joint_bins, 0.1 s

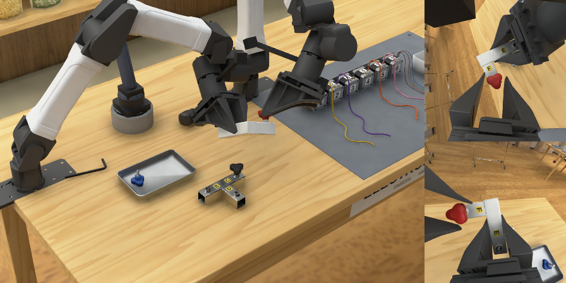R joints 76 38 77 77 152 -100, 324 62 145, 84 -31 -45, -14 -92 36, 25. L joints 8 -7 117 44 49 61, 333 119 169, 23 -69 -69, -59 46 -66, 40. Camera 1216 -700 986, -63 49 -60, 60 80 2

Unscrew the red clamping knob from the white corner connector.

128 128 128 128 128 128 50 138 141 101 153 146 92 137
